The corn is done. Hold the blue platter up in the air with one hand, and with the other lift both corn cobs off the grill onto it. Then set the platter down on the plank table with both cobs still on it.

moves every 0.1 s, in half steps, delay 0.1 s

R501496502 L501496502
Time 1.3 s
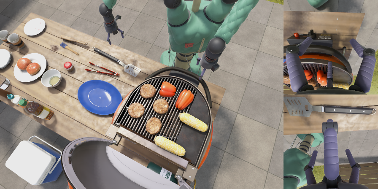C568 R431743459500600500400500497102e487621489 L573735381500600500600500503102e619629441

R502496499497502500500
R499498493496508498500
R497500484491516495500 L503498503
R496502475485524491500
R494504467483532495500
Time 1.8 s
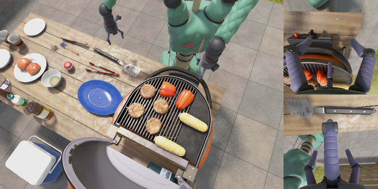C568 R431743457502600497400502502102e486622489 L573735381500600500600500503102e619629441

R493506462484536503500
R491506456485540510500
R491506456484544513500
R489506455483546514500
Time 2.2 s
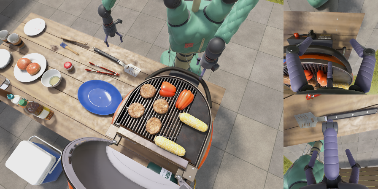C568 R429745451499599489402502522102e485623488 L573735381500600500600500503102e619629441

R491506456483546514500
R489506455482546512500
R488506456480546511500
R488506456479548509500
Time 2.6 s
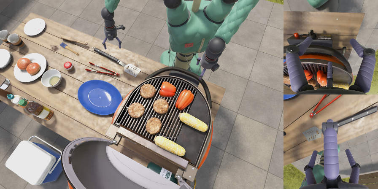C568 R427746444488598481411498546102e486623487 L573735381500600500600500503102e619629441

R489506458478546508500
R490504459477546506500
R492504458475546504500
R492504458474546503500
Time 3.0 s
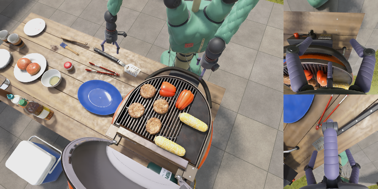C568 R425748437479594474426501567102e485625486 L573735381500600500600500503102e619629441

R489504458474546503500
R490506459471544503500
R492506458470544501500
R490504459470544501500
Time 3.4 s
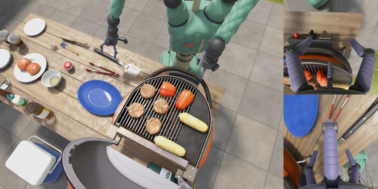C568 R424750430470590467445512582102e484626484 L573735381500600500600500503102e619629441

R489504460470544498500e512538493
R490502459470542498500
R491504461469540497500
R493504459466540496500
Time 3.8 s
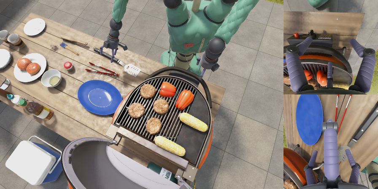C568 R421751423462584462466526590102e487633484 L573735381500600500600500503102e619629441

R491504461465540495500
R494506461465538495500
R494506461465536492500
R495504465468530492500
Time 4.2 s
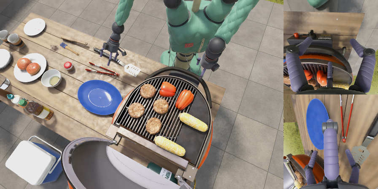C568 R420752416455578456487543589102e495645485 L573735381500600500600500503102e619629441

R497502474475522494500
R499500483483514495500
R501500489486510496500
R500500490489508496500e506524498
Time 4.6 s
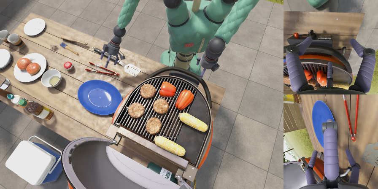C568 R419753412452573451499555584102e499653486 L573735381500600500600500503102e619629441

R500500490489508496500e503518497
R500498490489506496500e500514497
R500498490488506497500e496512495
R500500490486508496500e493506495
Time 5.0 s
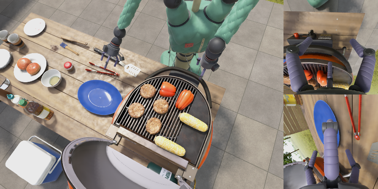C568 R418753410452572449504560580102e500655486 L573735381500600500600500503102e619629441

R497498487483508495500e489504493
R497500484482510494500
R496498483481510492500
R495498481480510491500
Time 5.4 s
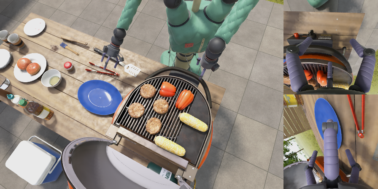C568 R418754408452569446509566575102e499656485 L573735381500600500600500503102e619629441

R496500475473512488500
R493504469466514484500e475516484
R492512465463514483500e464520478
R492522465465510485500e456522474
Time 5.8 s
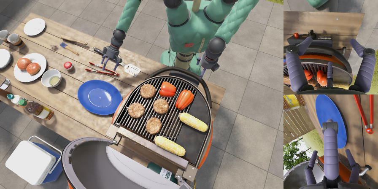C568 R417755403453564439519575564102e495659483 L573735381500600500600500503102e619629441

R493536469468504489500e452532472 L501496502
R493550475474500493500e449538472
R495564481479496496500e441548468
R495574484482494499500e438554468
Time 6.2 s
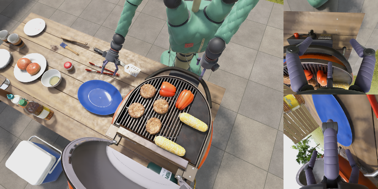C568 R416761398455556430525583550102e487664478 L573735381500600500600500503102e619629441

R496570488483492501500e438554470
R498558491483492504500
R499536496487494503500
hold
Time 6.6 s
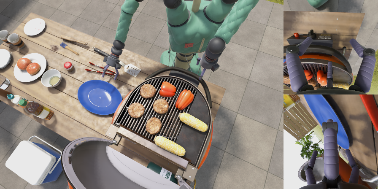C568 R415772396458549423523587543102e479672475 L573735381500600500600500503102e619629441

hold
R501498502
hold
hold
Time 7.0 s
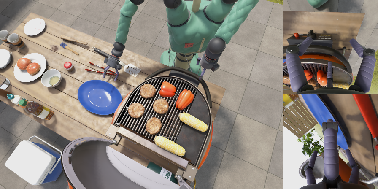C568 R415774395459547422522588541102e478673474 L573735381500600500600500503102e619629441

hold
hold
R503494503
R503492503
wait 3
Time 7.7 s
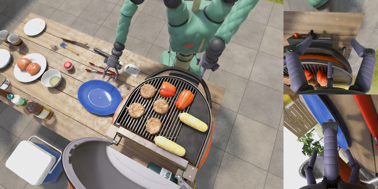C568 R415774396459547422522588542102e479673475 L573735381500600500600500503102e619629441

R498510494
R493524485
R489540473
R485546466
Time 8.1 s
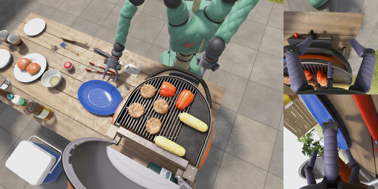C568 R414777394459547422522588542102e477676473 L573735381500600500600500503102e619629441

R484540464
R482532465
R484524467
R485518468
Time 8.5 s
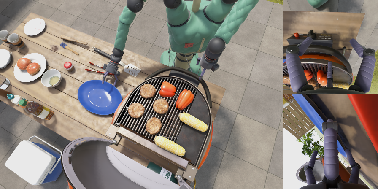C568 R410783388459547422522588541102e474683469 L573735381500600500600500503102e619629441

R491512479
hold
hold
hold
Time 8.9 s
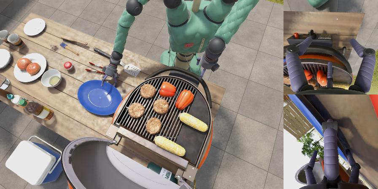C568 R409785385459547422522588542102e473686467 L573735381500600500600500503102e619629441

hold
R501496502500500500460
R501496502500500500460
R501494502500500500460
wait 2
R500494500498500501460
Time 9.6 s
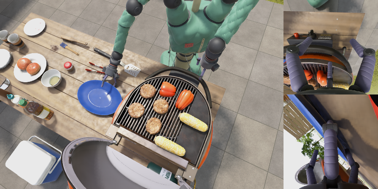C568 R409786385459548422522588542084e473686467 L573735381500600500600500503102e619629441

R499492498498500501460
R500494500498500501460
R501494502498500501460
R501494502500500500460
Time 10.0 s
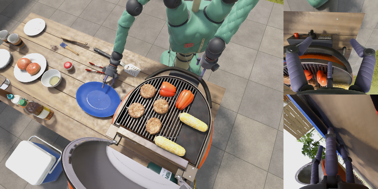C568 R409786385459547422522588542051e473686467 L573735381500600500600500503102e619629441

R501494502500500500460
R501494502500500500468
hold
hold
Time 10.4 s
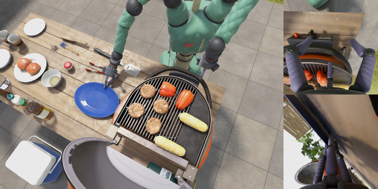C568 R409786385459548422522588543012e473686467 L573735381500600500600500503102e619629441

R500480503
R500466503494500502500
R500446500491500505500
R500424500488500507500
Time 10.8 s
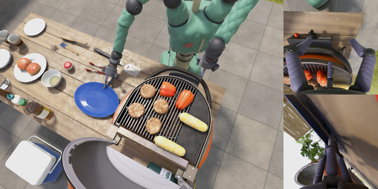C568 R409784385460549423523587543012e474683467 L573735381500600500600500503102e619629441

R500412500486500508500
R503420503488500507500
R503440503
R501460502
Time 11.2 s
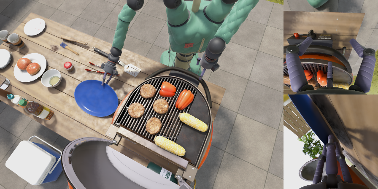C568 R409772385458545421521589539023e476676470 L573735381500600500600500503102e619629441

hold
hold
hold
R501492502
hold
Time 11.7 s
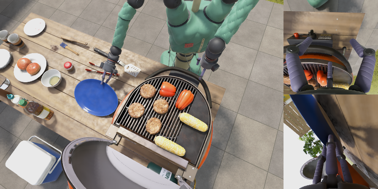C568 R409770385458544420521590539025e477675470 L573735381500600500600500503102e619629441

R501498502
R500504500
R500520503
R501536504
